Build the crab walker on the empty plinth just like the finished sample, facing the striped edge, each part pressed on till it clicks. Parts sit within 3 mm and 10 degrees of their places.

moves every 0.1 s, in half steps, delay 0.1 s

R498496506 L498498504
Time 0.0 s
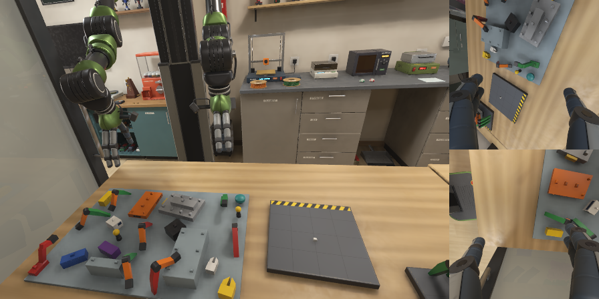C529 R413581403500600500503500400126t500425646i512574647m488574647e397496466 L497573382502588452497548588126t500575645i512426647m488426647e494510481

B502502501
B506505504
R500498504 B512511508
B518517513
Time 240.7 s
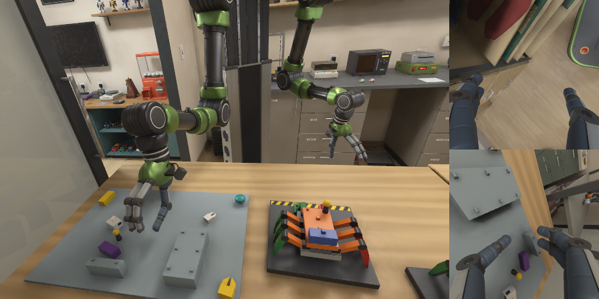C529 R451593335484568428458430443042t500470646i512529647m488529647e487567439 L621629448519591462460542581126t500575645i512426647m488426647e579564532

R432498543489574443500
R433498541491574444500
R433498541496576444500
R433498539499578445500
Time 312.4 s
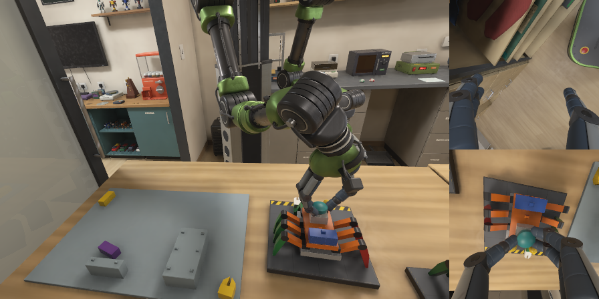C529 R547586334493600502400493495019t500483644i512519646m488519646e509556410 L621629448519591463459542581126t500575645i512426647m488426647e579564532

R499498502t500501500i500499500m500499500
Rt500499500i500501500m500501500
Rt500498500i500503500m500503500
Rt500498499i500504499m500504499
Rt500498499
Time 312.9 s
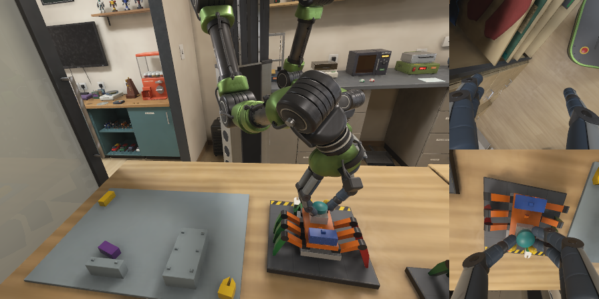C529 R547586334493600502400493495024t500480645i512521647m488521647e509556410 L621629448519591462460542581126t500575645i512426647m488426647e579564532

R499492502i500502500m500502500
R499486502t500499500m500502500
R499474502t500498501
R493466501t500493501i500505500m500505500
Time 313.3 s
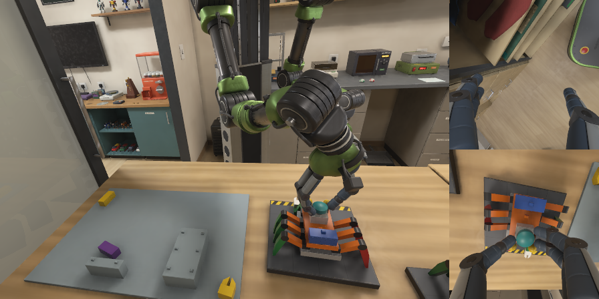C529 R547585334493600502400493495029t500478644i512524646m488524646e509556410 L621629448519591463460542581126t500575645i512426647m488426647e579564532

R458456502499504502500t500485501i500513500m500513500
R415452501496510500500t500486501
R371462502489516500500
R341474502483520499500
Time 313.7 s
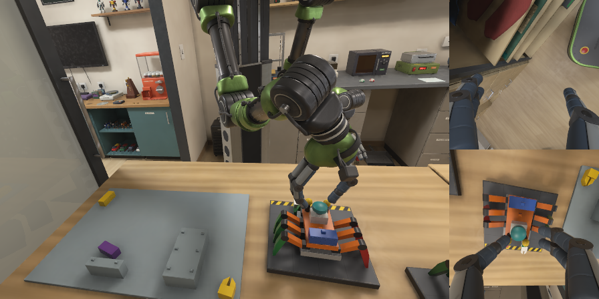C529 R543579334493600501400493496050t500466645i512533646m488533646e507556409 L621629448519591463459542581126t500575645i512426647m488426647e579564532

R327486502482522501500
R321494502481522503500
R322498500485522504500
R322498500489522506500
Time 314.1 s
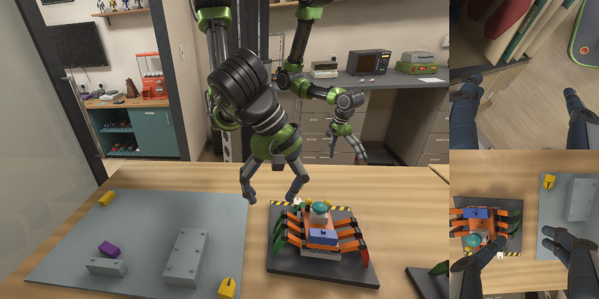C529 R517576334493600493401494508058t500462645i512537646m488537646e497560415 L621629448519591462460542581126t500575645i512426647m488426647e579564532

R322498500491522507500
R322498500493522506500
R321500502493524506500
R320500499492524508500
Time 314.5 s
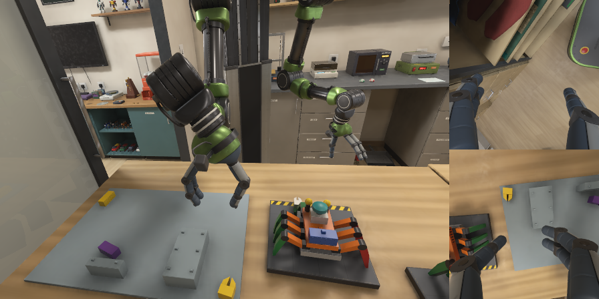C529 R489576333490599488402492520058t500462645i512537646m488537646e489561418 L621629448519591462460542581126t500575645i512426647m488426647e579564532

R321504502492524508500
R322508500492522508500
R324516501495522507500
R326528500498522506500
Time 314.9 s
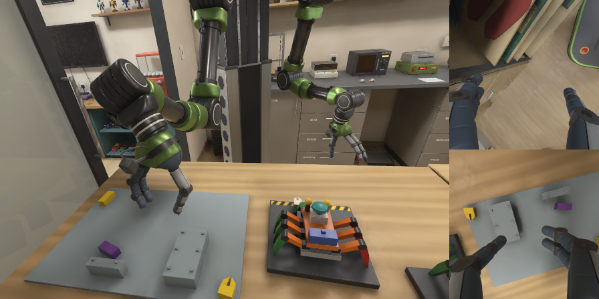C529 R461577333485598486406490533058t500462645i512537646m488537646e480560418 L621629448519591462460542581126t500575645i512426647m488426647e579564532

R335552499503522503500
R352574500506518502500
R391590501506514502500
R434592502
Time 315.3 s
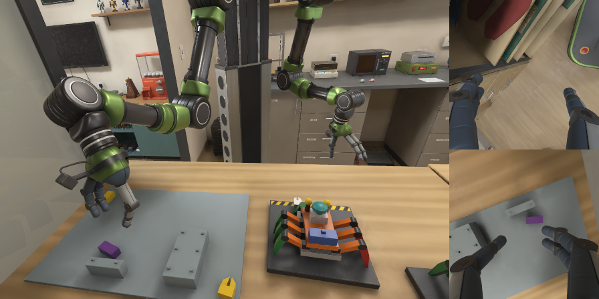C529 R434584332482598489411489543058t500462645i512537646m488537646e470557416 L621629448519591462460542581126t500575645i512426647m488426647e579564532

R471576503
R490556504
R498536504
R501520503
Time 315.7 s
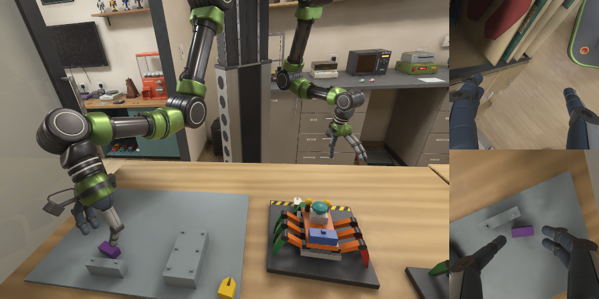C529 R426597332481598491412488546058t500462645i512537646m488537646e468556416 L621629448519591463460542581126t500575645i512426647m488426647e579564532

R501510503498500499500
hold
hold
hold
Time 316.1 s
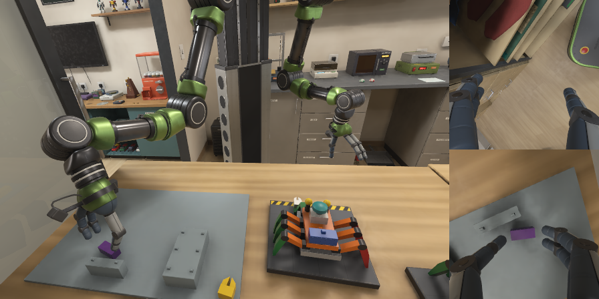C529 R425600332481598490412488546058t500462645i512537646m488537646e468557417 L621629448519591463460542581126t500575645i512426647m488426647e579564532

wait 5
R503496503
hold
hold
hold
R502512505
R501526507
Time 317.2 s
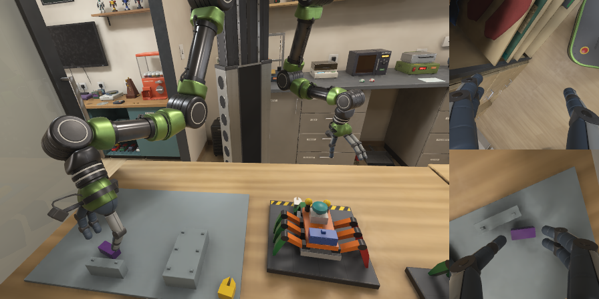C529 R426600332481598490412488546058t500462645i512537646m488537646e468557417 L621629448519591463460542581126t500575645i512426647m488426647e579564532

R501540507500502500500
R501542507t500504500i500496500m500496500
R500536504t500505500i500495500m500495500
R501526503t500505500
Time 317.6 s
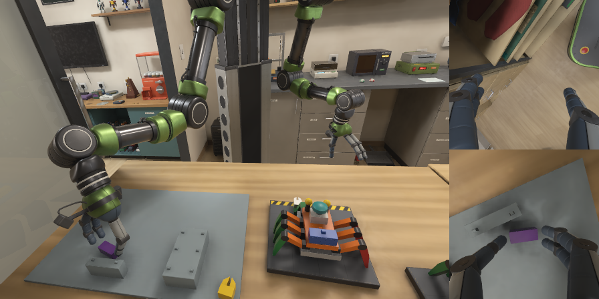C529 R426606333482598491412488547055t500464645i512535646m488535646e469557418 L621629448519591463460542581126t500575645i512426647m488426647e579564532

R501514503t500505500i500495500m500495500
R501508503t500505500i500495500m500495500
Rt500501500i500500501m500499500
Rt500513496i500490498m500491498
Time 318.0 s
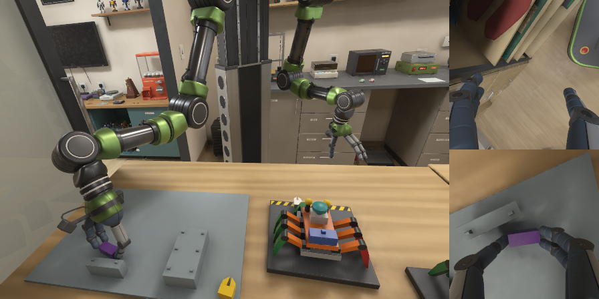C529 R426608333481598490413488547047t500468646i512532647m488532646e469558418 L621629448519591463460542581126t500575645i512426647m488426647e579564532

Rt500527490i500479494m500480494
Rt500536484i500470490m500471491
hold
R501496503t500533486i500467489
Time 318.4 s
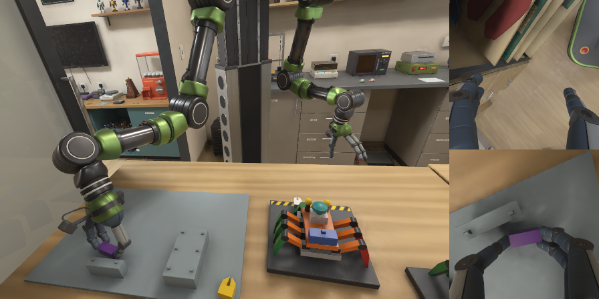C529 R426609333481598490413488547040t500472644i512532646m488526645e469558418 L621629448519591463460542581126t500575645i512426647m488426647e579564532

R501490503
R501484503
R501472503
R501462503
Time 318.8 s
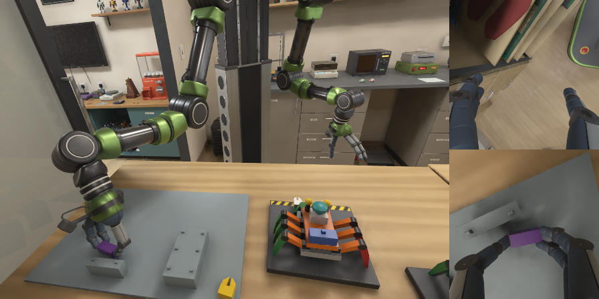C529 R426608333481598490413488547040t500472643i512532646m488526646e469558418 L621629448519591463460542581126t500575645i512426647m488426647e579564532

R501468503
R501478503
hold
R501494503i500462486m500492498
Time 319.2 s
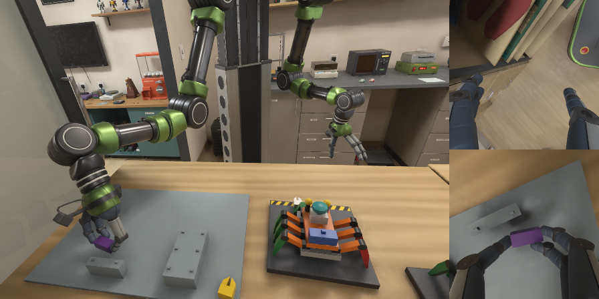C529 R426604333481598490413488547034t500474643i512534647m488516643e469558418 L621629448519591463460542581126t500575645i512426647m488426647e579564532

hold
hold
R501472503
R506444502
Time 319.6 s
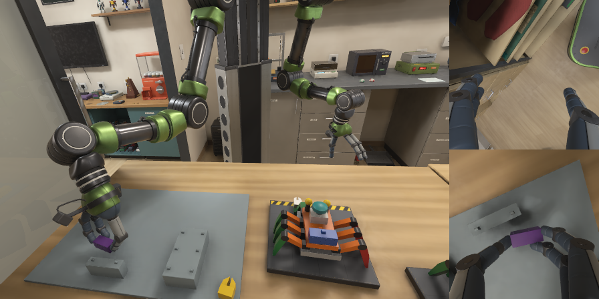C529 R426603333481598490413488547034t500474643i512534647m488516643e469557418 L621629448519591463460542581126t500575645i512426647m488426647e579564532

R523404501
R549378501500498500500
R585374499500496500500
R618388498500494500500
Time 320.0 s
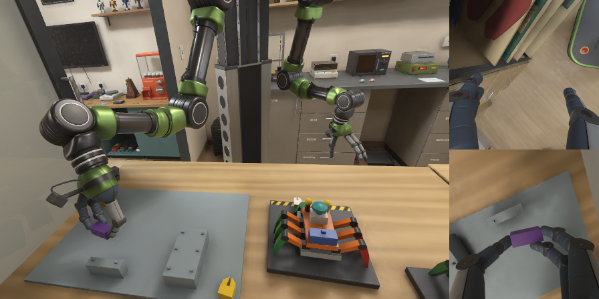C529 R430589333481598490412488547034t500474643i512534647m488516643e469557417 L621629448519591463460542581126t500575645i512426647m488426647e579564532

R646416499502492501500
R662440497502492501500i500461485m500494498
R671460497500492500500
R675476497500492500500
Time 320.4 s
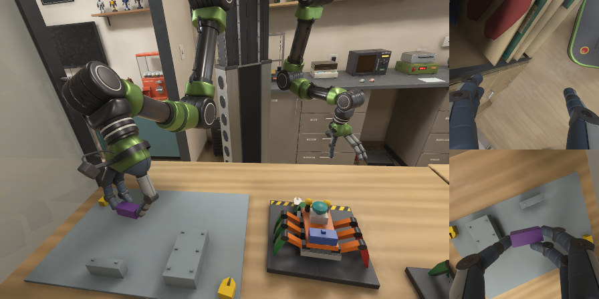C529 R452576332481598490411487543034t500474643i512534647m488516643e476558416 L621629448519591463460542581126t500575645i512426647m488426647e579564532

R677486497500492500500
R679492498500492500500
R679494498501492498500
R677496497501492498500
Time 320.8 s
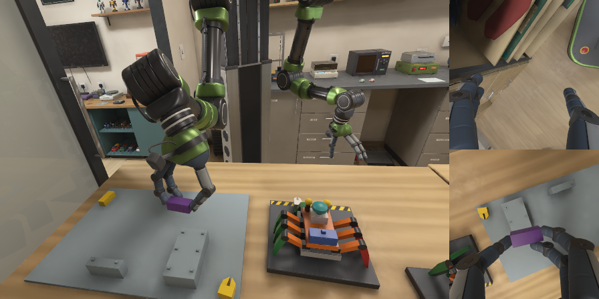C529 R480574331481597489409486539034t500474643i512534647m488516643e486561417 L621629448519591463460542581126t500575645i512426647m488426647e579564532

R677498497501492498500
R677500497500492500500
R678500495498490499500
R678500495498490499500
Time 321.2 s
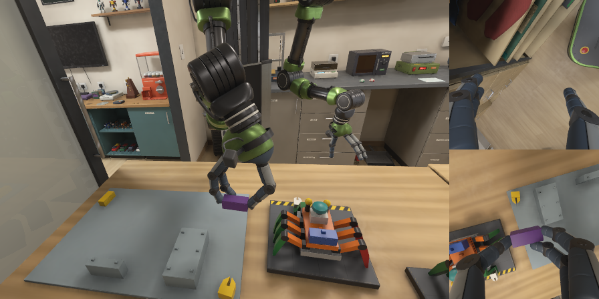C529 R508574329481598489407486535034t500474643i512534647m488516643e496561417 L621629448519591463460542581126t500575645i512426647m488426647e579564532

R678500495498490499500
R673504498500492500500t500530487i500461484m500495499
R646514499
R613522500499496497500
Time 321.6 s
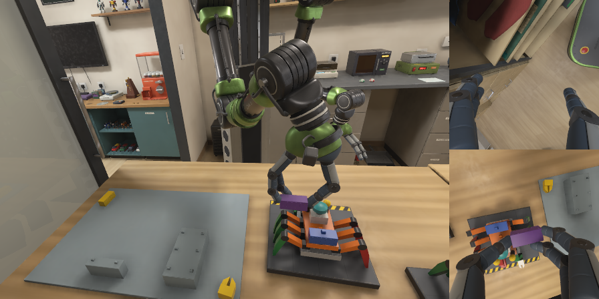C529 R535575328481597488406486531034t500475643i512534647m488517644e506559414 L621629448519591463460542581126t500575645i512426647m488426647e579564532

R569530501499496497500
R534530502
R513524501
R502516501
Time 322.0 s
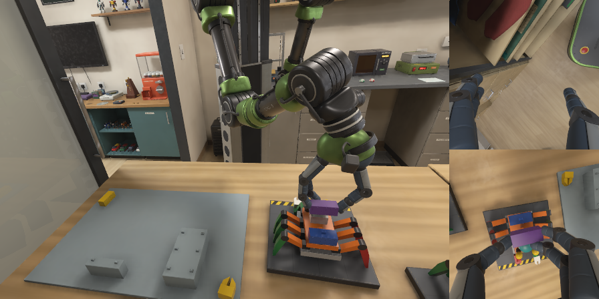C529 R547579328482598487405486529034t500475643i512534647m488517644e511557413 L621629448519591462460542581126t500575645i512426647m488426647e579564532

hold
hold
R499500502
hold
hold
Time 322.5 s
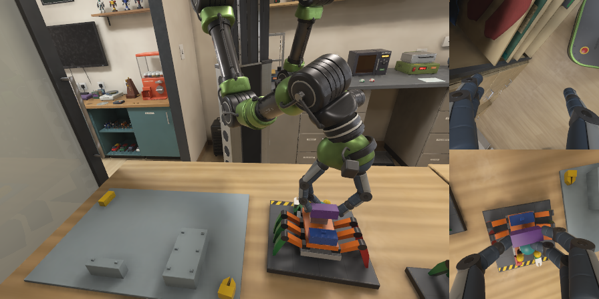C529 R547581328482598487405487529034t500475643i512534647m488517644e511558414 L621629448519591463459542581126t500575645i512426647m488426647e579564532

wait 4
R497500501
hold
Rt500529488i500460483m500495500
hold
hold
R498500499506502501500t500524491i500464486m500499500
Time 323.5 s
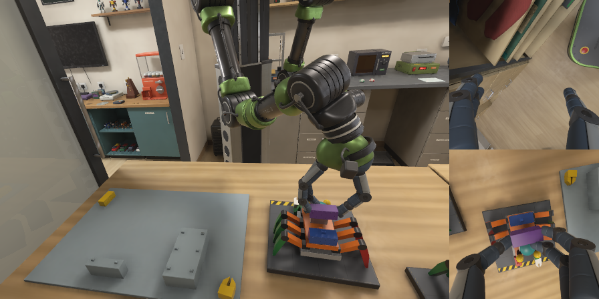C529 R547581328482598487405487529034t500475643i512534646m488517645e510558414 L621629448519591462460542581126t500575645i512426647m488426647e579564532

R499504497514504502500t500519494i500468488m500504501
R499514497
R501528498m500503501
R500538500504502500500t500523492i500465487m500499500
